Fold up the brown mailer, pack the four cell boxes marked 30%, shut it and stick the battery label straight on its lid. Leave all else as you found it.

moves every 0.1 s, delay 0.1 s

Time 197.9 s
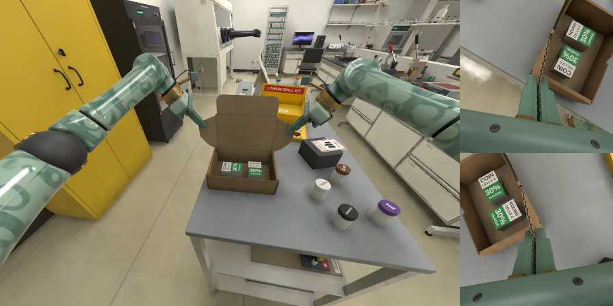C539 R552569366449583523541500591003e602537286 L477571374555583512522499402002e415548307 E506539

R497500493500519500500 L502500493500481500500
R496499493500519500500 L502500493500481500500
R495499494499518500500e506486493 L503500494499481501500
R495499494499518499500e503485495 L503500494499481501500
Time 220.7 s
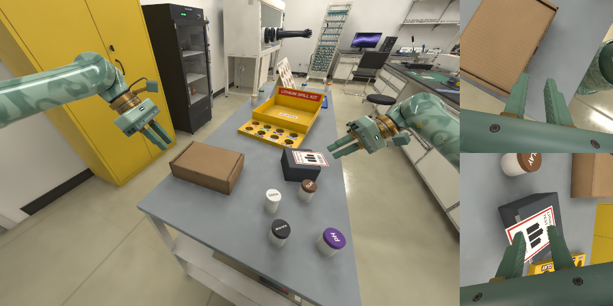C539 R586581351429570507430429507030e613553277 L453570344550586495490500401022e384531287 E506539

B501484509
B500493504
L498500500
hold
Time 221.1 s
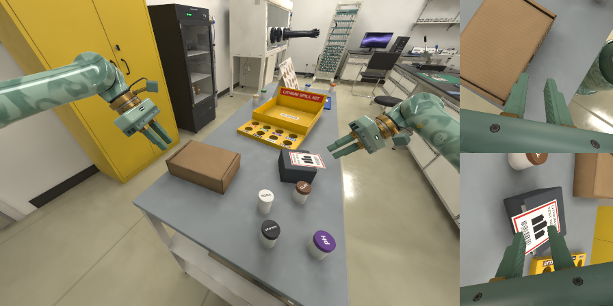C539 R586581351429570507430429507030e613553277 L453570344550587495490500401022e384531287 E506539

hold
hold
R515499508500503500500
R526499515500506499500e481493517
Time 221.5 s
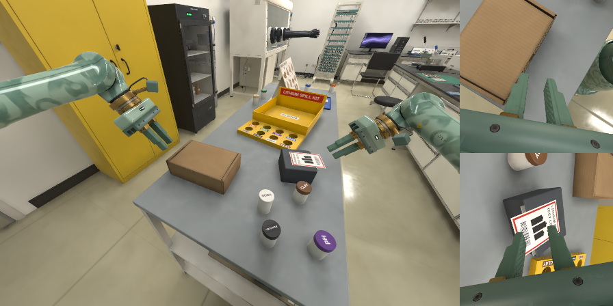C539 R587581351429570507430429507030e613553277 L453570344550586495490500401022e385531287 E506539

R518500510e485495514
R505501503
R501499500500501500500
hold
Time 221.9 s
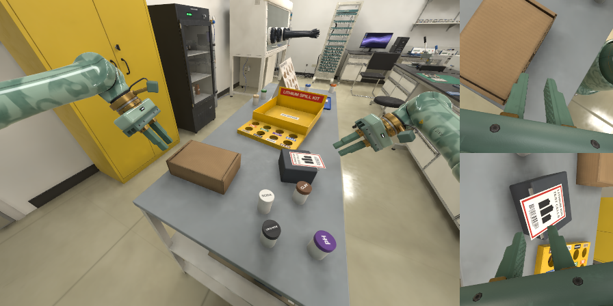C539 R594581355430571510430429510030e608550282 L453570344550586495490500401022e385531287 E506539

hold
R498517501500500500504
R495533502500500500505
R493528502
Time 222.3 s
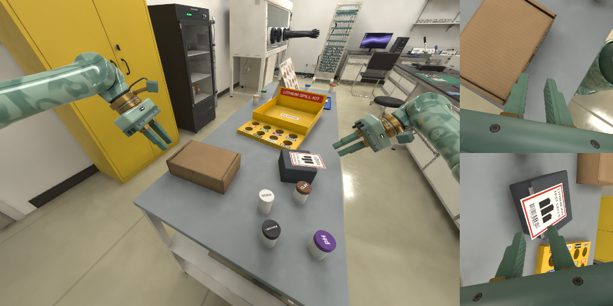C539 R594584356430571511430429511034e608552282 L453570344550586495490500401022e385531288 E506539

R493514501
R490506500
R487502501e500510496
R484500502
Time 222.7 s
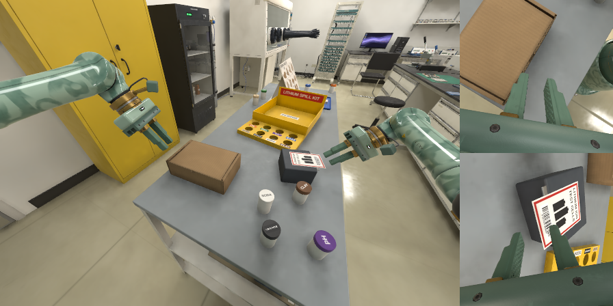C539 R590592357430571511430429511035e607557282 L453570344550586495490500401022e385531288 E506539

R484498503500501500481
R489495501
R494491500501500501478
R491491501
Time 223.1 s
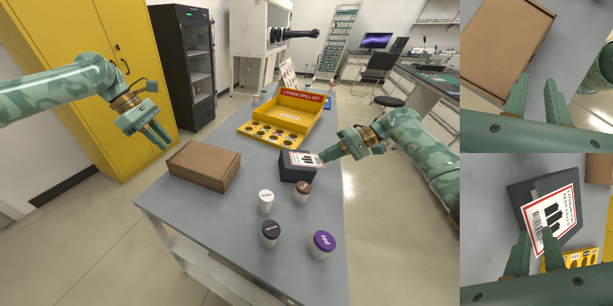C539 R585592357431571511430430512017e607559281 L453570344550586495490500401022e384531287 E506539

R494493501
R497496500
hold
hold
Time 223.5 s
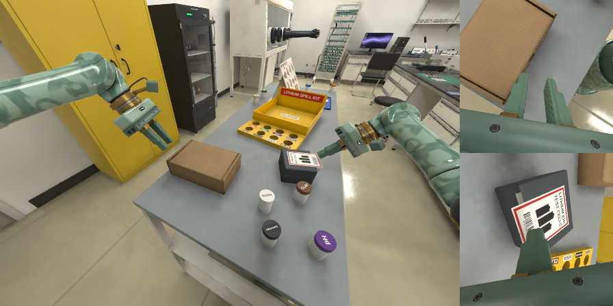C539 R582589358430571511430429511000e607559281 L453570344550586495490500401022e385531287 E506539

hold
R508500498500500500526
R516501496500500500535
R514508496
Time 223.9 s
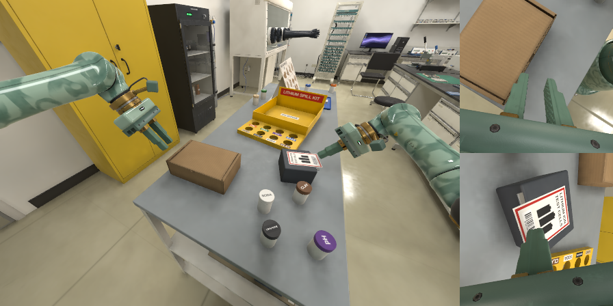C539 R584589357430571511430429511003e607559281 L453570344550586495490500401022e385531287 E506539

R508514498
R498513500
R489507501
R484503501
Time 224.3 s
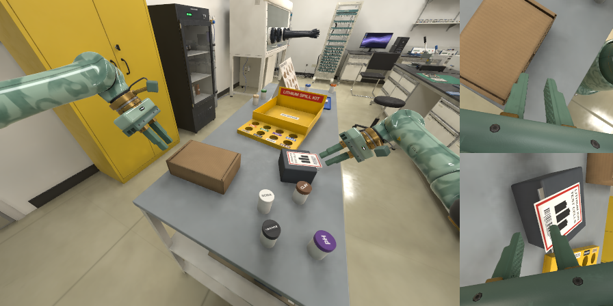C539 R587594357430570511430429511035e607560281 L453570344550586495490500401022e385531287 E506539

R483500502
R486499502
R490499501
R495500500
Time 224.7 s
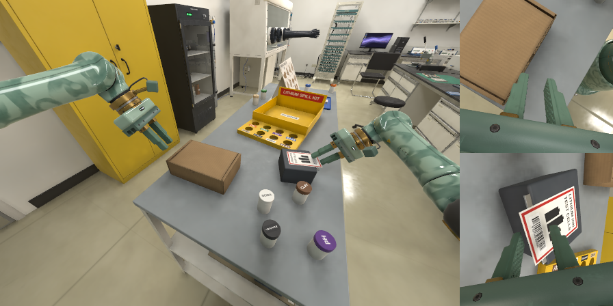C539 R580595358430571511430429511035e606562280 L453570344550586495490500401022e385531287 E506539

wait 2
R500499499
hold
R500498499500500500497
R500495500
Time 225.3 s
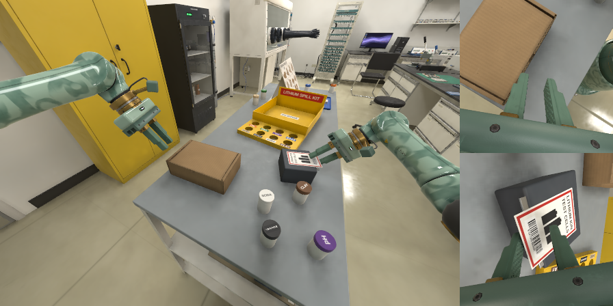C539 R579595358430571511430429511035e606563280 L453570344550586495490500401022e385531287 E506539

R501491500500500500492
R502490499
R502491499500500500487
R502493499
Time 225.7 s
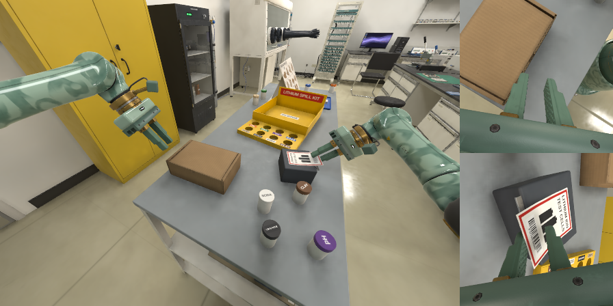C539 R579592358430571511430429511025e606561281 L453570344550586495490500401022e385531287 E506539

R501495499
hold
hold
R500499499500500500488
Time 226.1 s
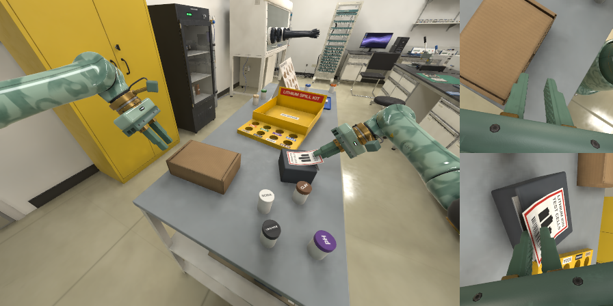C539 R580590358430571511430429511012e607561281 L453570344550586495490500401022e385531287 E506539

hold
hold
hold
hold
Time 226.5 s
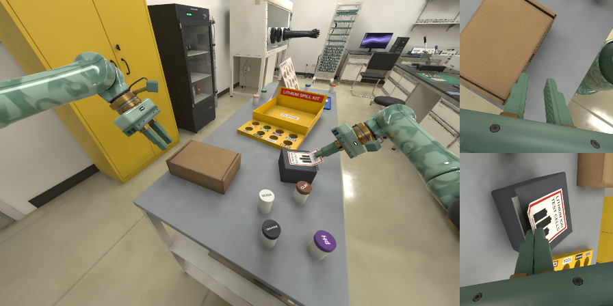C539 R580590358430571511430429511000e607560281 L453570344550586495490500401022e385531287 E506539

hold
R500491500
R500481500
R500470500
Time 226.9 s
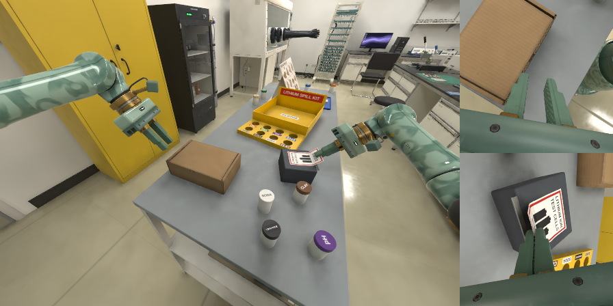C539 R580588358430571511430429511000e607560281 L453570344550586495490500401022e385531287 E506539

R499461500
R496457500500501500500e503477502
R491458500500504500500
R484469499500508500500
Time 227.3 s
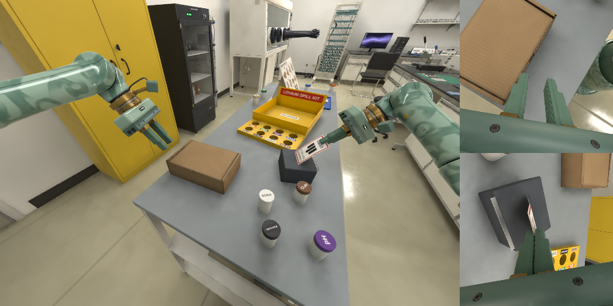C539 R579573358430571512430429512000e608552282 L453570344550586495490500401022e385531287 E506539

R476483498500512500500
R470492498500516500500
R467497498501518501500
R465498498501518501500
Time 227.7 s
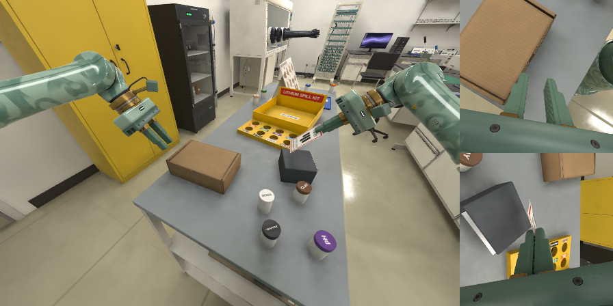C539 R569564357434571524433430524000e612552278 L453570344550586495490500401022e385531287 E506539

R465498497500518501500
R466498497500518501500
R466498497501518500500
R466498497501518500500
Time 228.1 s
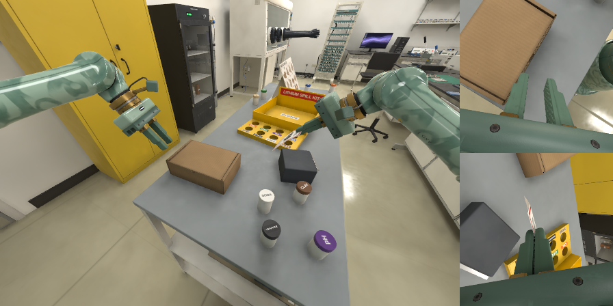C539 R554564357443571541443430542000e615555275 L453570344550586495490500401022e385531287 E506539

R466498497500518501500
R467498497500518501500
R467498497500519500500
R467499496499519500500
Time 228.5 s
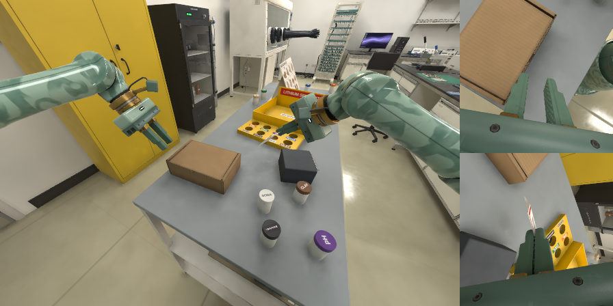C539 R539563356457570556457429556000e611553279 L453570344550586495490500401022e385531287 E506539

R467499496500518500500
R468499496500518500500
R468498496500519500500
R468498495500519500500
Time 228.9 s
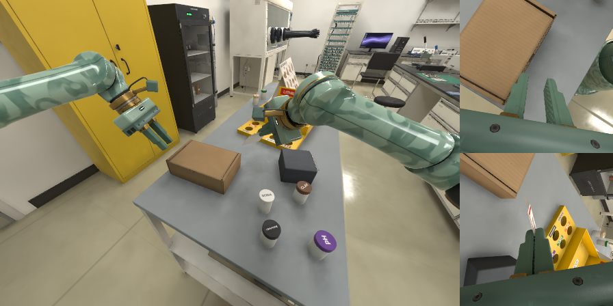C539 R525563355475571566474429566000e599548288 L453570344550586495490500401022e385531287 E506539

R468499495500519501500
R468499495499519501500
R468499495499518500500
R468499495500518500500
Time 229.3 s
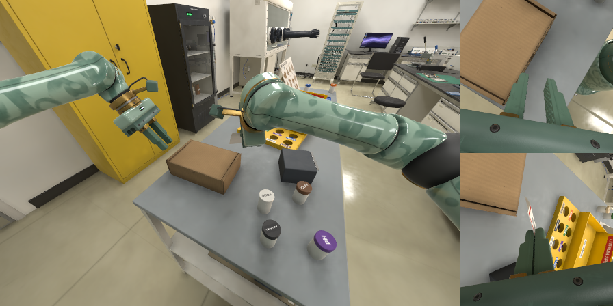C539 R510562353494571570494429571000e581540296 L453570344550586495490500401022e385531287 E506539

R470499495500518500500
R482499496500511500500
R494499498
hold
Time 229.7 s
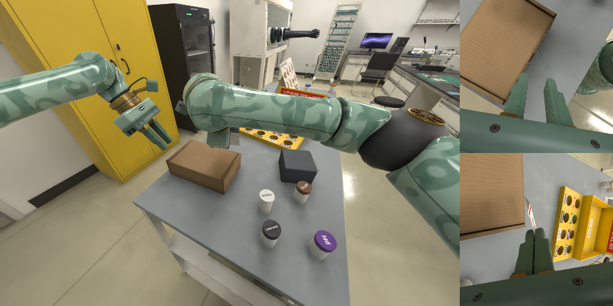C539 R499562352511571570510429570000e562533298 L454570344550586495490500401022e385531287 E506539

hold
hold
B500505497
B500514490
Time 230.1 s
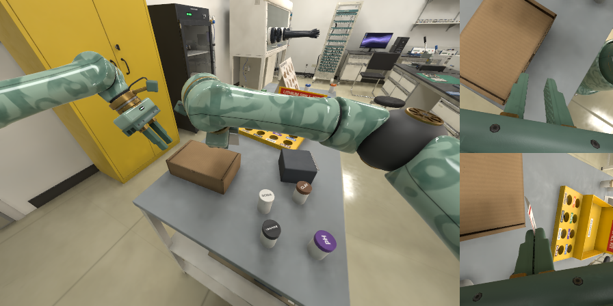C539 R498562352511571570511429570000e562533298 L453570344550586495490500401022e385531287 E506539

B501524482
B502532476
B502540471
B502546467
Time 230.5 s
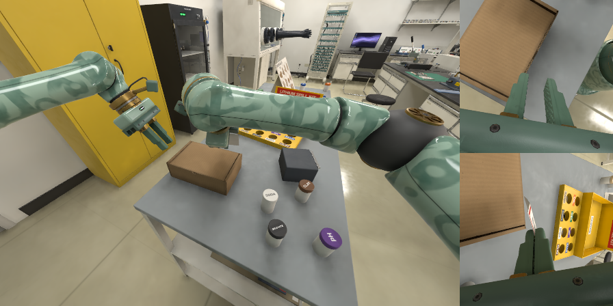C539 R498562352511571570511429570000e562533298 L453570344550586495490500401022e385531287 E506539

B502550464
B503552462
B503553461
B503551462
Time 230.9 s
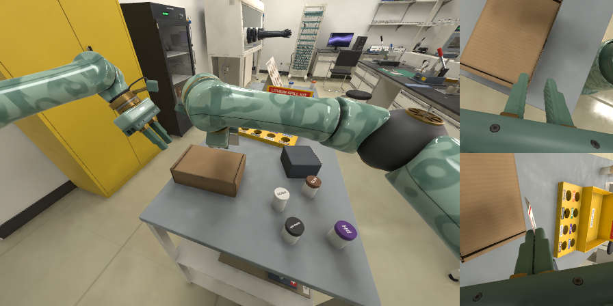C539 R498562352511571570511429570000e562533298 L453570344550586495490500401022e385531288 E506539

B503547466
B502543469
B501536474
B501527480
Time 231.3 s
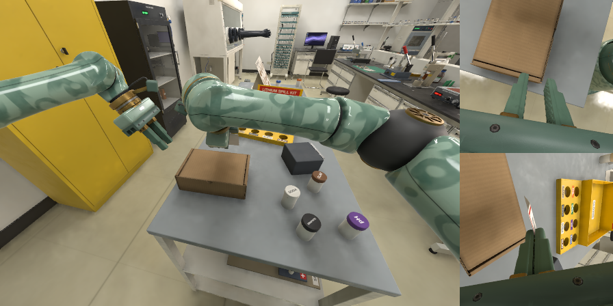C539 R498562352511571570511429570000e562533298 L453570344550586495490500401022e385531287 E506539

B501518486
B501509493
hold
hold
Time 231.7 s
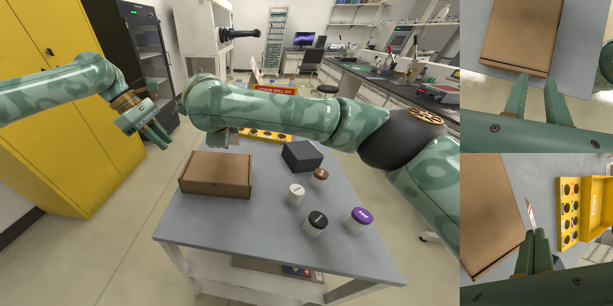C539 R498562352511571570511429570000e562533298 L454570344550586495490500401022e385531287 E506539

hold
hold
R492507493500498500500
R486515487500496500500
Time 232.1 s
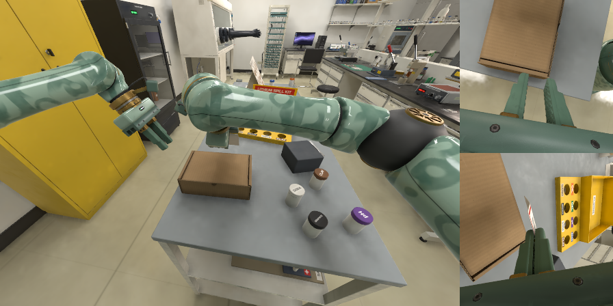C539 R498562352511571570511429570000e562533298 L453570344550586495490500401022e385531287 E506539

R488520489500496500500
R494523493 L503500501
R498523492 L517505508
R499522489 L533511516
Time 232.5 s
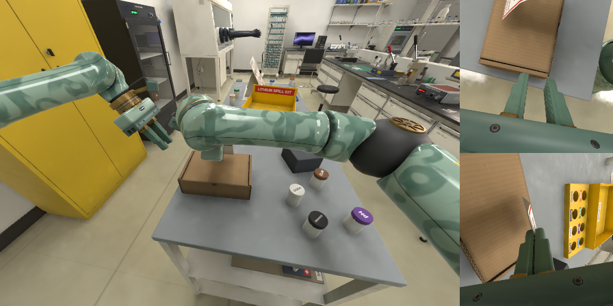C539 R494571348508571570507429570000e560538299 L454570344550586495490500401022e385531288 E506539

R500520488 L540513520
R500518489 L540513520
R499516491 L540513519
R499514493 L540514518
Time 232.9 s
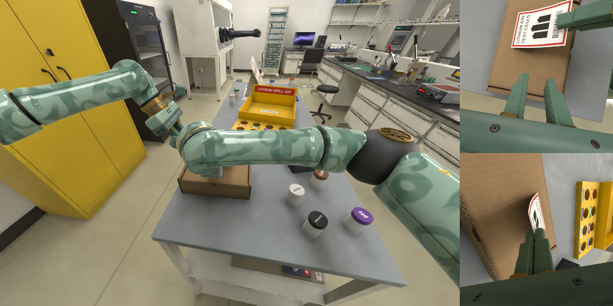C539 R493580343508571570507429570000e561542299 L469576352550587494489499401022e397532298 E506539

R499513495 L539519513501500500500e533506517
R500511497 L537525507e528508513
R500509497 L534529501
R500507498 L531530498
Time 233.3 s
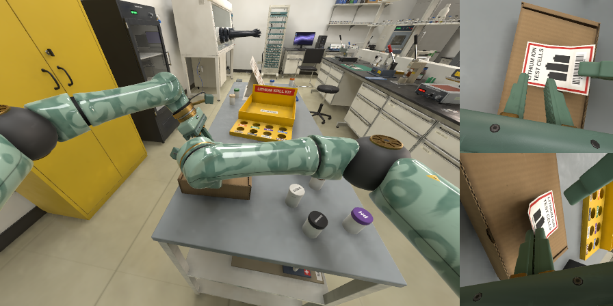C539 R493586341508571570507429570000e560545299 L486585358550587494489500401022e412536306 E506539

R500503499 L519523498
L506514499
L500508500
L499506500
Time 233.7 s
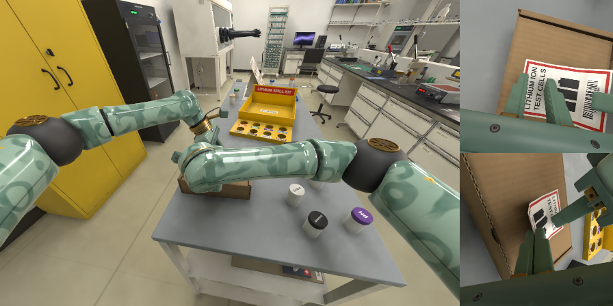C539 R493588341508571570507429570000e560546299 L495595357550587495489500401022e418541308 E506539

L500503500
hold
hold
R500500500500500500513
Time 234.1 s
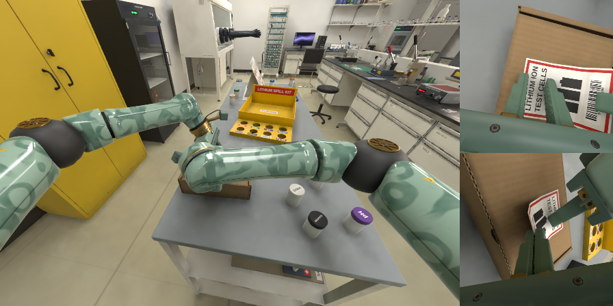C539 R493588341508571570507429570000e560547299 L495596358550586495489501401022e418542308 E506539

hold
hold
hold
R499493493500500500503
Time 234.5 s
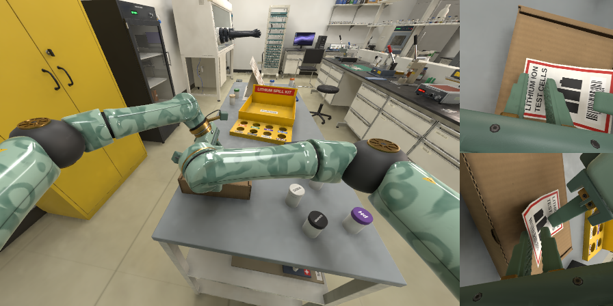C539 R493588341508571570507429570013e560547299 L495596358550586495489501401022e418542308 E506539

R498483480
R506474478500500500509
R521468487
R534471493500501500509 L500499499
